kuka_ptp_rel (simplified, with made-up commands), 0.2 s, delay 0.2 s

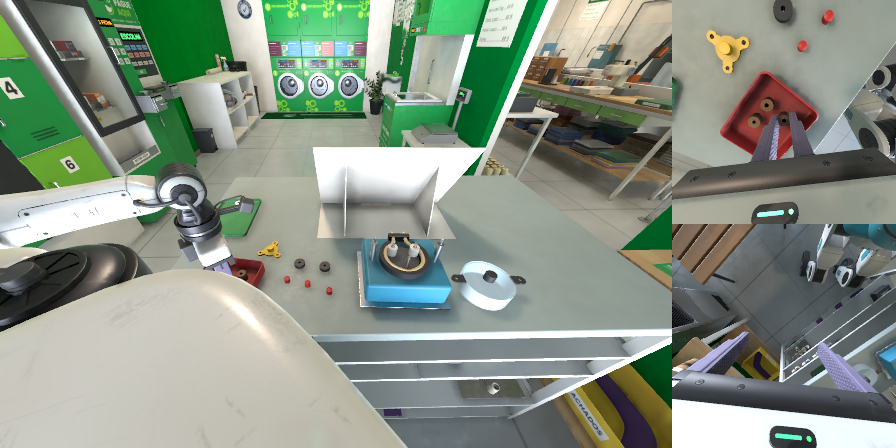R joints -27 125 50 99 -56 101 -145, 397 -332 1139, 0 0 -100, 0 100 0, 128. L joints 91 132 -95 141 -94 88 5, 156 456 890, 0 0 -100, -7 -100 0, 20. Torso joints 343. Base. Head 48 39. Camera 127 64 1323, 52 58 -63, 74 -67 0

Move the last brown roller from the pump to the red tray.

L: PTP_REL {A1 -0.03, A2 -0.02, A3 -0.01, A4 0.00, A5 0.05, A6 0.00, A7 -0.05}
L: GRIP(31.2)
